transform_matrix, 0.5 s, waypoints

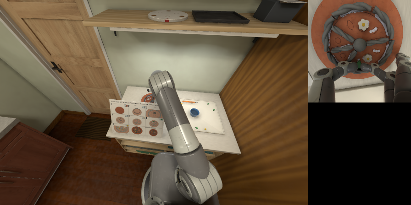R 697 196 891, 5 -2 -100, 97 -22 5, 5, tips 0 -17 158, 30 108 170, 0 12 160, -30 107 170. Base. Camera 16 165 1702, 63 6 -77, 10 -100 0
matrix: 0.220 0.974 0.051 0.697 0.976 -0.219 -0.018 0.196 -0.006 0.054 -0.999 0.891; gripper: 0.005; thumb: 0.000 -0.017 0.158; index: 0.030 0.108 0.170; middle: 0.000 0.012 0.160; ring: -0.030 0.107 0.170
base: 0.000 0.000 0.000

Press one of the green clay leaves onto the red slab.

matrix: 0.220 0.974 0.053 0.698 0.976 -0.219 -0.016 0.196 -0.004 0.055 -0.998 0.887; gripper: 0.007; thumb: 0.000 -0.019 0.158; index: 0.030 0.107 0.170; middle: 0.000 0.014 0.160
